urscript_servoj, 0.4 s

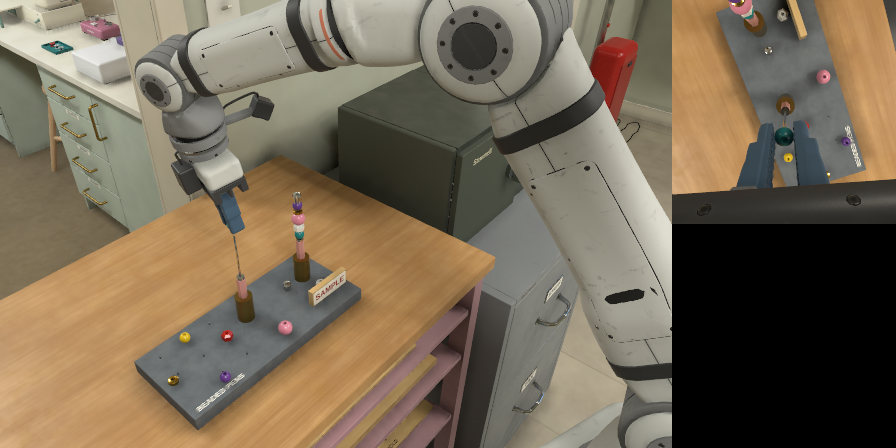R joints -30 31 82 -9 72 120, 577 258 216, 1 -17 -98, -100 -5 0, 15. Torso joints 488. Camera -66 443 688, 71 -38 -60, -49 -87 -2
servoj([-0.5228, 0.5379, 1.4234, -0.1639, 1.2640, 2.1011])
rq_move(220)
set_torso([0.488])

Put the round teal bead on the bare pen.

servoj([-0.5229, 0.5510, 1.4477, -0.1659, 1.2265, 2.1067])
rq_move(228)
